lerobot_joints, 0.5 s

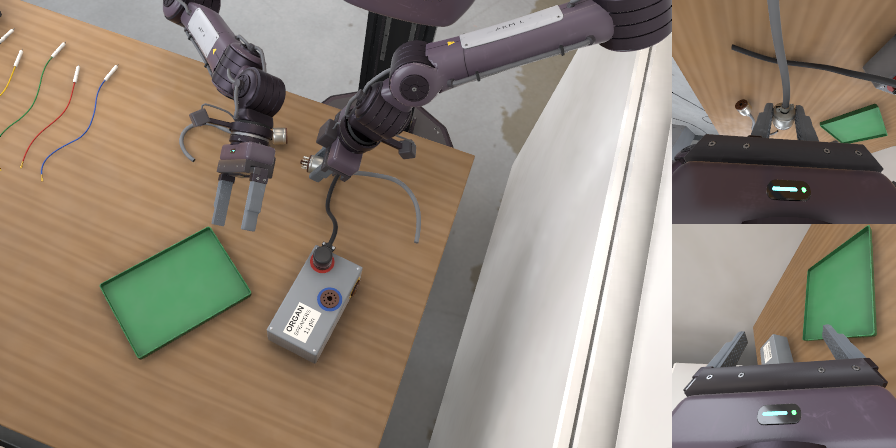R joints 22 35 -32 118 -5 -60 -76, 620 -136 129, 91 9 -40, -28 -59 -76, 110. L joints 121 22 -122 108 -36 20 96, 460 -42 94, 4 -43 -90, 100 7 1, 31. Torso joints 639. Camera 1028 103 1053, -44 -8 -90, -28 96 5
{"right_j1.pos": 22.4, "right_j2.pos": 35.1, "right_j3.pos": -32.2, "right_j4.pos": 117.9, "right_j5.pos": -5.3, "right_j6.pos": -60.0, "right_j7.pos": -75.8, "right_grip.pos": 100, "left_j1.pos": 121.4, "left_j2.pos": 22.1, "left_j3.pos": -122.2, "left_j4.pos": 107.6, "left_j5.pos": -35.7, "left_j6.pos": 20.3, "left_j7.pos": 96.2, "left_grip.pos": 28, "t1.pos": 639.3}

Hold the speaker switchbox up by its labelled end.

{"right_j1.pos": 40.4, "right_j2.pos": 10.3, "right_j3.pos": -29.7, "right_j4.pos": 93.7, "right_j5.pos": -28.6, "right_j6.pos": -79.9, "right_j7.pos": -87.1, "right_grip.pos": 100, "left_j1.pos": 129.0, "left_j2.pos": 24.5, "left_j3.pos": -125.3, "left_j4.pos": 105.9, "left_j5.pos": -40.5, "left_j6.pos": 26.3, "left_j7.pos": 89.2, "left_grip.pos": 0, "t1.pos": 639.3}
